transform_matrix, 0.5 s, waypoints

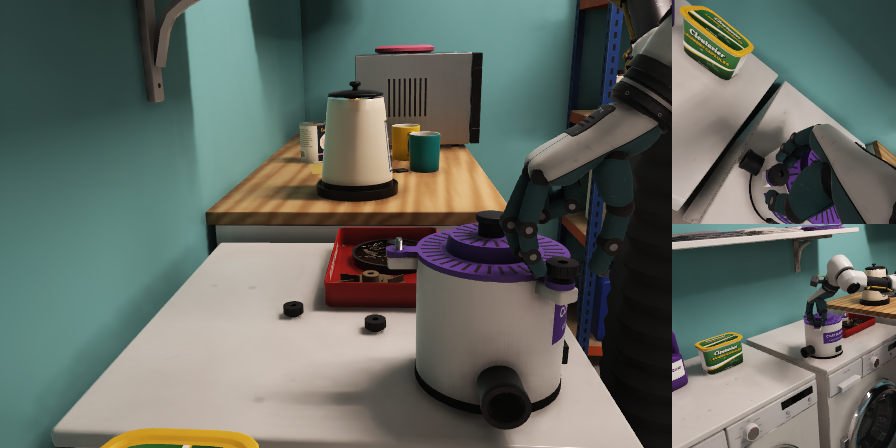R 599 -257 170, 0 1 -100, 23 -97 -1, 37, tips 16 21 125, 24 73 126, 6 73 126, -10 41 58, -22 41 53. Base. Camera 1133 -268 354, -89 -35 -28, -36 93 -3
matrix: 0.973 0.233 -0.002 0.599 0.233 -0.972 0.010 -0.257 0.000 -0.011 -1.000 0.170; gripper: 0.037; thumb: 0.016 0.021 0.125; index: 0.024 0.073 0.126; middle: 0.006 0.073 0.126; ring: -0.010 0.041 0.058; little: -0.022 0.041 0.053
base: 0.000 0.000 0.000

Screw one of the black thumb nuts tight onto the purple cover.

matrix: 0.184 0.983 -0.005 0.600 0.983 -0.183 0.009 -0.259 0.008 -0.006 -1.000 0.170; gripper: 0.038; thumb: 0.016 0.021 0.124; middle: 0.006 0.074 0.126; ring: -0.010 0.040 0.064; little: -0.021 0.039 0.059
base: 0.000 0.000 -0.001
